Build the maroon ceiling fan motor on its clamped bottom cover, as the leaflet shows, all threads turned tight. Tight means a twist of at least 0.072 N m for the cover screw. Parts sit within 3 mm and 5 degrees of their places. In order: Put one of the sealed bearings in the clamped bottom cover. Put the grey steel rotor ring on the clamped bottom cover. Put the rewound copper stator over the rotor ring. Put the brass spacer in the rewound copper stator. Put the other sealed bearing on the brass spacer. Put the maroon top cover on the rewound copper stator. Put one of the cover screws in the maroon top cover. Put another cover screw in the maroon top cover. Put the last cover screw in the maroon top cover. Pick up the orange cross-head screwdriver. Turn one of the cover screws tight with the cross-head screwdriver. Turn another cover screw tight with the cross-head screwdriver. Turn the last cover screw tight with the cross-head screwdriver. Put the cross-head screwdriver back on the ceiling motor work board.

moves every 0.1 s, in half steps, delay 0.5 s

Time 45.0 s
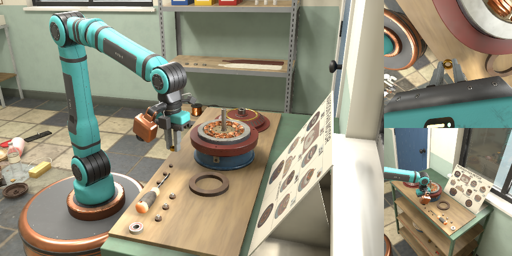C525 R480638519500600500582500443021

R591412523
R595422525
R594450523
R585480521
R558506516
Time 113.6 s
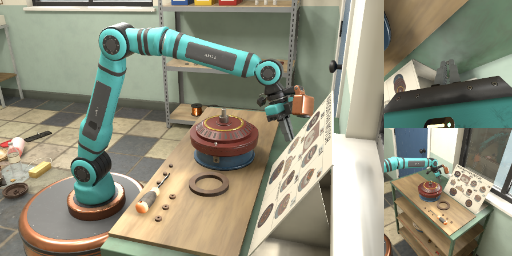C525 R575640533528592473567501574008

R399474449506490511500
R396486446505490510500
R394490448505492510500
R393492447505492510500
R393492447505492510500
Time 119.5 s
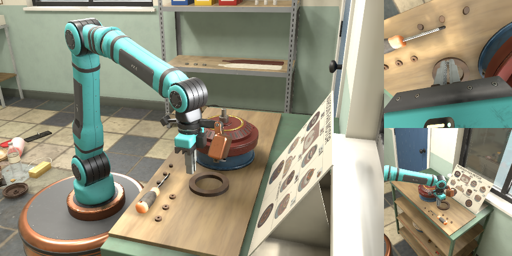C525 R494642490499600500535500594008

R572430563500478506500
R577440567502478507500
R582448571501476508500
R583456572502476507500
R583464575502478507500
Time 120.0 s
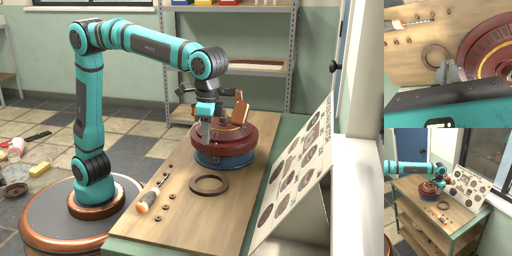C525 R506623500494600498519503598008

R582484574502478507500
R582508574502478507500
R577536567502478507500
R568554562502480507500
R556560551502482507500
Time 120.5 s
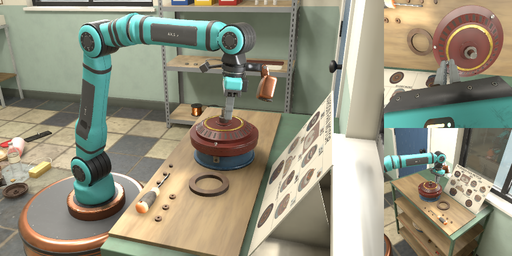C525 R524612515489599497501503600008

R542556540502486504500
R526542525502490501500
R511530512
R502516504
R499506502
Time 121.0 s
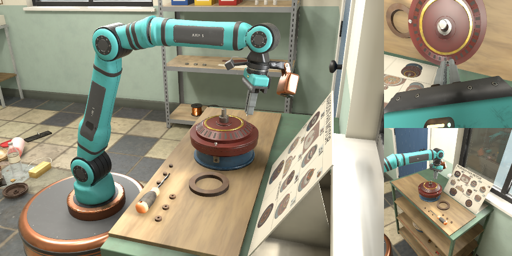C525 R541617529483599496485501599008

hold
hold
R499504502
R500510500
R498512499
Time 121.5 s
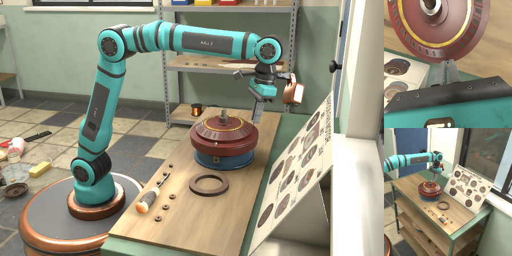C525 R546625533482598496479500598008

R498512499
R497508500
R497506503
hold
R499500502
hold
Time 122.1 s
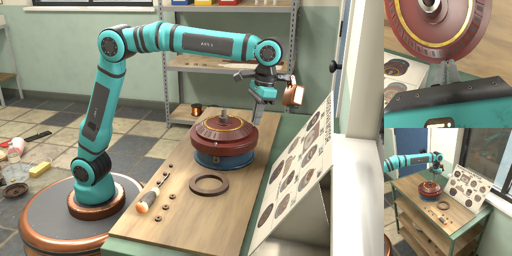C525 R546627533482598496479500598008

R499498502
hold
hold
hold
R499500502
R499502502
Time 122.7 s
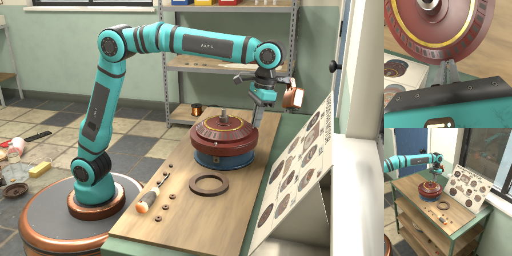C525 R546629533482598496479500598008

hold
R499502502
hold
hold
hold
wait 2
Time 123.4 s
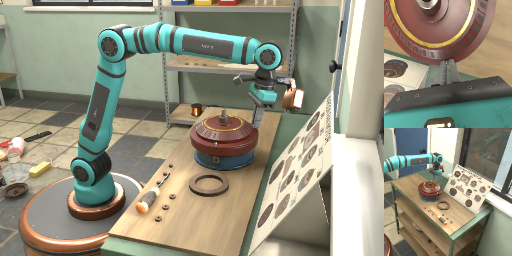C525 R546629533482598496479500598008

hold
hold
hold
R499498502500500500508
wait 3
R496474502498506499500
R493452496497514497503
R470432477495532496500
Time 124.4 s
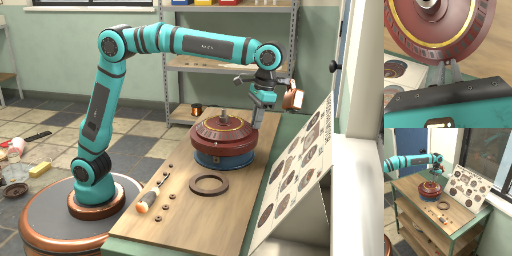C525 R546630533482598496479500598016

R444430454494548495503
R425432434492558493500
R416436429491562492503
R414450425491562492500
R411466423490562494500
R408486420492562493500
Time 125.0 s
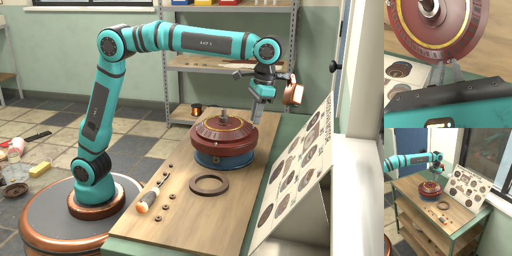C525 R544624532483598496487502599019

R406504419492562493505
R407520421492562493500
R408534423494562495503
R411542423494564495500
R411544423494564495500
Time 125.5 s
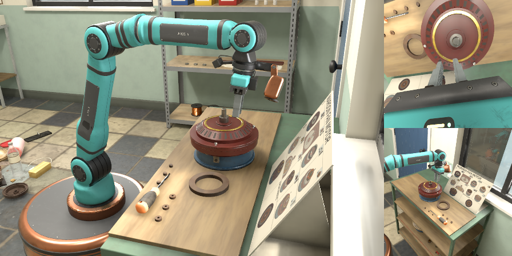C525 R527612516487599498533507594025

R410542424494562495500
R410542424495562493505
R411540423497562495500
R409538421497564495503
R409534421497562495500
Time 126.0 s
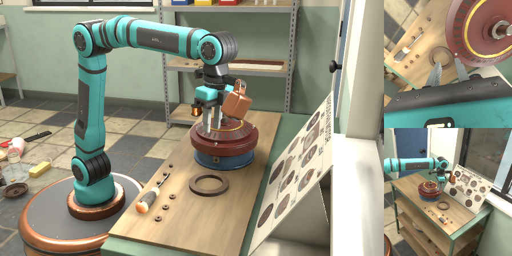C525 R507617498491600499573507568033

R408530420497562495500
R407524421498562496500
R409522421498562496504
R419526432500554497500
R434530442500544497500
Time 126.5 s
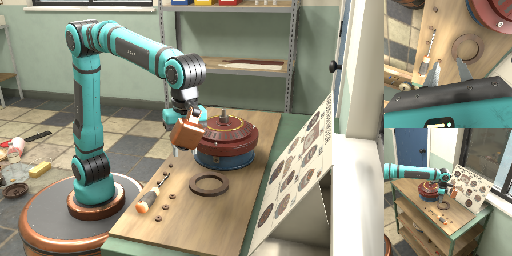C525 R488626481495600500597505525041

R458532466498526499500
R481530486
R493518499
hold
R499500502500500500500
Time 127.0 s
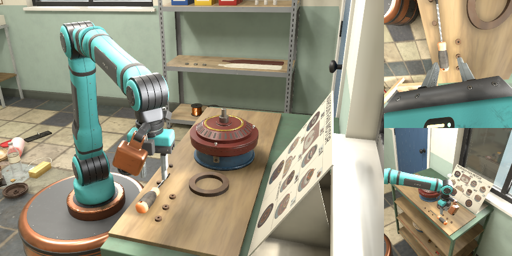C525 R468633463499600500598501478045

hold
hold
R499512502
R499528502
R499544502
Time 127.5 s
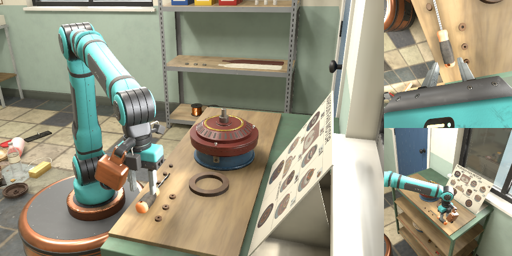C525 R463639458500600500594500467045

R499548502
R499540502
R499528502
R499514502
hold
hold
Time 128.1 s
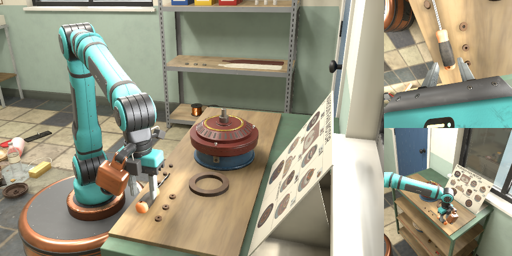C525 R463643458500600500594500467045

hold
R500496503500500500460
R500496503500500500460
R499496502500500500467
hold
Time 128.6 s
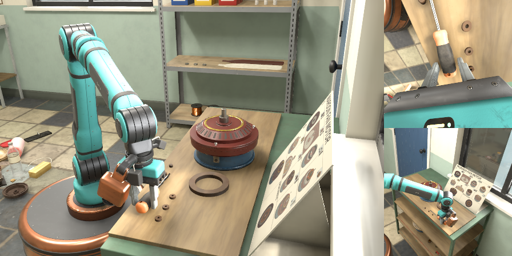C525 R463650458500600500594500467045

hold
hold
R499476502497500500500
R502454501493500502500
R519426503479500506500
R539414504467500511500
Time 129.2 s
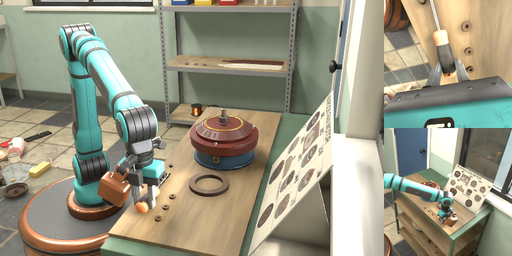C525 R463650458500600500594500467032

R561410506458500514500
R574414506456498514500
R581420507456498514500
R586422508456498514500
R589430511456500514500
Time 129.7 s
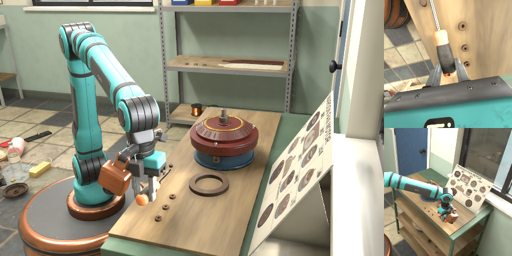C525 R464642458498600493594500467032

R591438511457500513500
R587458512460500513500
R577478512467498511500
R552500508478498507500
R526514504
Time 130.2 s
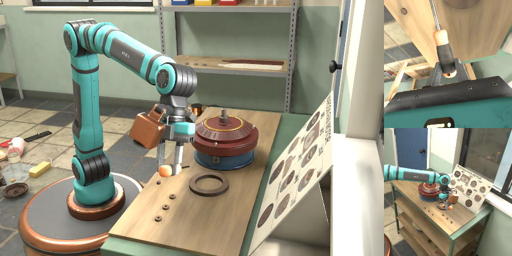C525 R481624459486591461595500468032

R506514502
hold
hold
hold
R501502508501500498500
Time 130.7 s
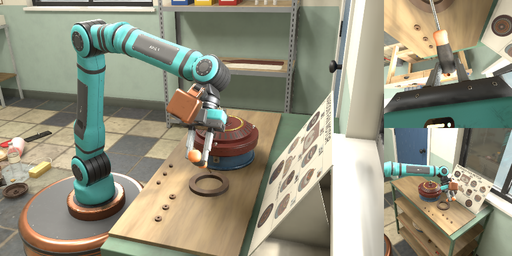C525 R498619461479577439595500468032

R502506515504500498500
R505500525508500497500
R506490529514500496500
R508480536518500494500
R511476542525500493500
R513470549529498491500
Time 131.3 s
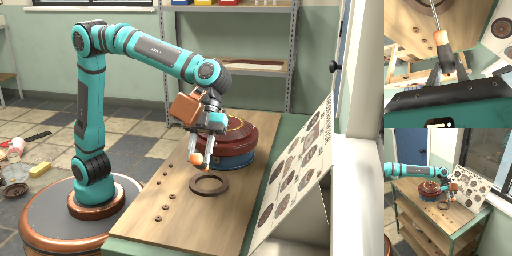C525 R499621461480577439595500468032

R515466553533498489500
R517468557536498489500
R520468560539500489500
R519470564542500486500
R520474565542500486500
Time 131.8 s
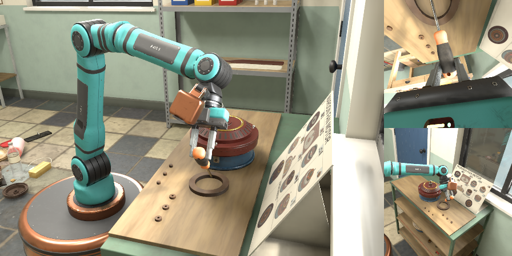C525 R500619467482582446595499468032

R519478567542500486500
R519482564540500487500
R515486556535500488500
R513490546530502489500
R510492535523500491500
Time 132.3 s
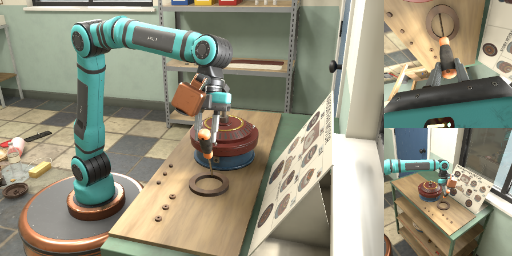C525 R504613478489594469595500468032

R507494525518500494500
R504496517
hold
hold
hold
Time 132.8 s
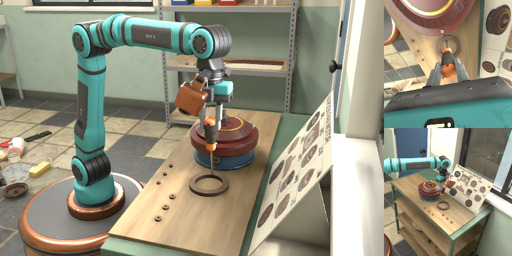C525 R508610490498600494595500468032

R499482504503486497500
R499466504503468497500
R499458504503432497500
R499458502501400496500
R499462502500376497500
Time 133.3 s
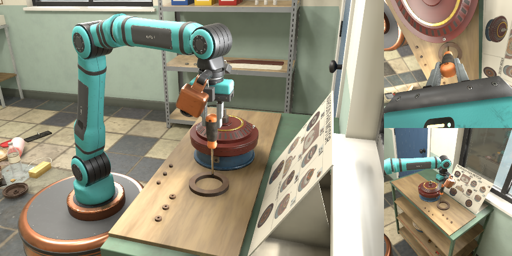C525 R509610493499600500595501468031

R499462504500370497500
R499462507498368499500
R501462508498368499500
R501462508498366496500
R501464508500366497500
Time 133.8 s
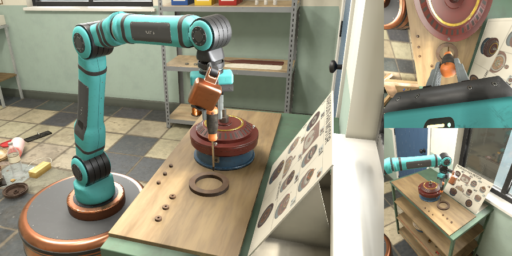C525 R509603494501600502599499512031

R499462507500366497500
R499462507500368497500
R501462508500368497500
R501464511500368497500
R502466515498366499500
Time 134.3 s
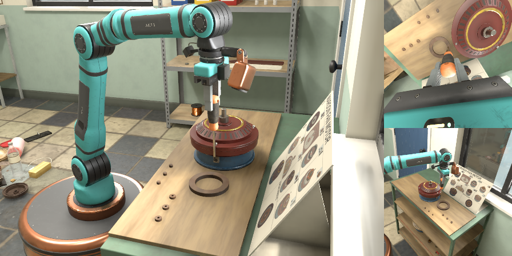C525 R510596495500600502542498591031

R504466520498364499500
R504468522498362499500
R506468524500360497500
R506474527501366498500
R508480528500376500500
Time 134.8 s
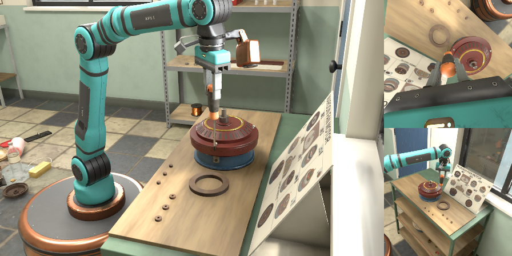C525 R510588496501600501445499584031

R506490527498400499500
R504498520498430499500
R501502514500460500500
R500504506499482502500
hold
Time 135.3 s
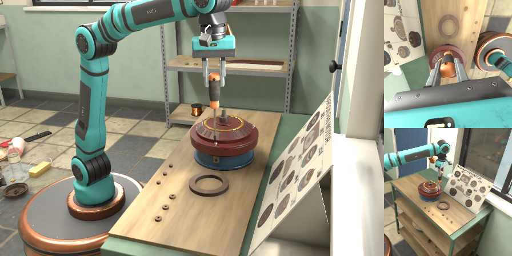C525 R512582501501600502400501495031

hold
hold
hold
hold
R499496504
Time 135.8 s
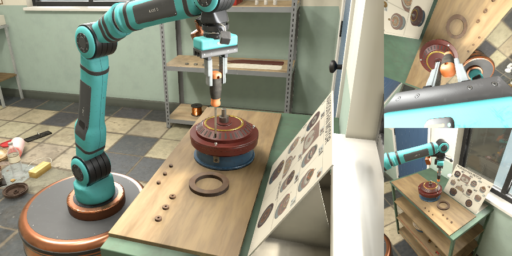C525 R513583504500600501411500455031

R498496506497500500500
hold
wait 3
R499506502
R500514503
R500518503
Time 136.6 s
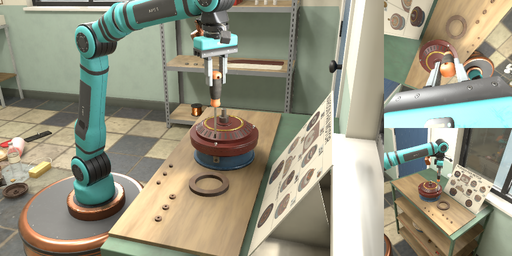C525 R513583504500600500411500455031

R500516503
R499514502
R499510502
R497506503
hold
hold
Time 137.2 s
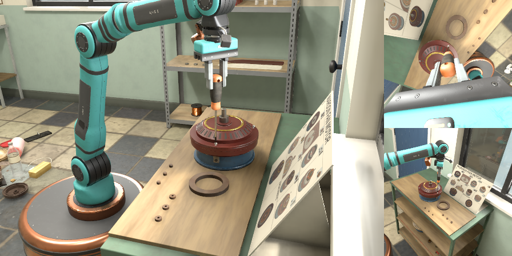C525 R513585504500600500411500455031

R499504502503544500500
R497502500503590500500
R496502502503624500500
R495500503500632500500
R493500505500634500500
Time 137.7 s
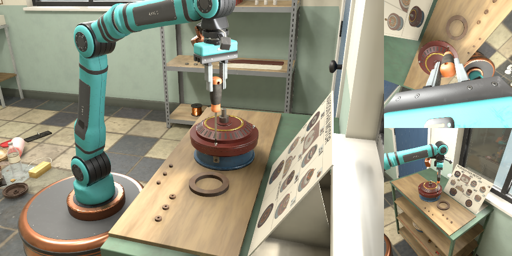C525 R513587504500600499411500455031

R495500503500634500500
R495500503501634498500
R495500506501634498500
R495500506501634498500
R496500507500634500500
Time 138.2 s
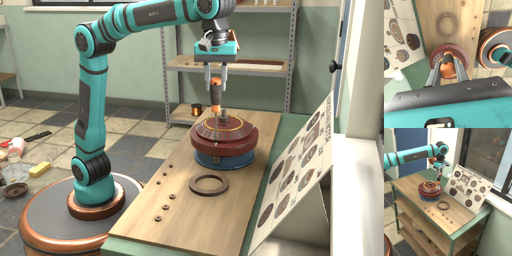C525 R513587503499600499403500524031

R496500507500634500500
R496500507500634500500
R496500507501632498500
R499500507501632498500
R500500506500634500500
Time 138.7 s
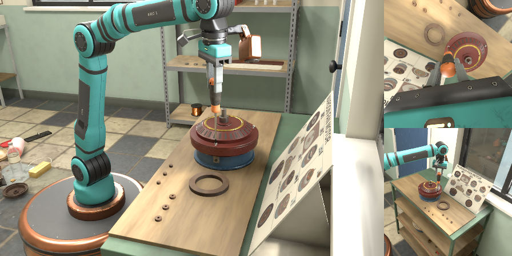C525 R512587504500600500470500595031

R502500507500634500500
R502500507500634500500
R502500507500634500500
R502500504500634500500
R502500504500634500500
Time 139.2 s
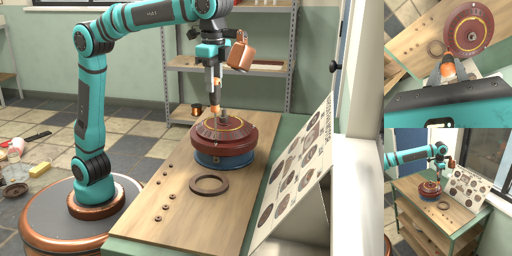C525 R512587505500600500565500576031

R503500503500634500500
R503500503500634500500
R503500503500632500500
R502500501500632500500
R502500501501634498500
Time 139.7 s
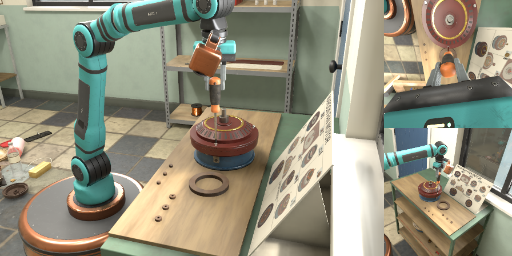C525 R512587505500600500599500485031

R500500500501634498500
R500500500501632498500
R500496500501602498500
R499488502
R497486503501488498500
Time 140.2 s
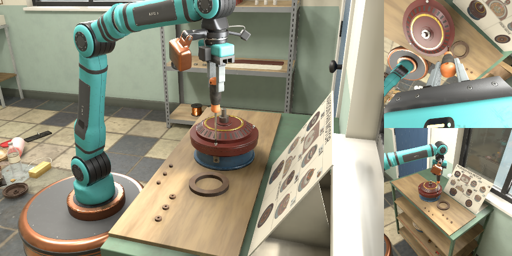C525 R513587505500600499540500408031

R498486506501428498500
R498492506500386500500
R498496506499372502500
R496496505497368500500
R495496506498368499500
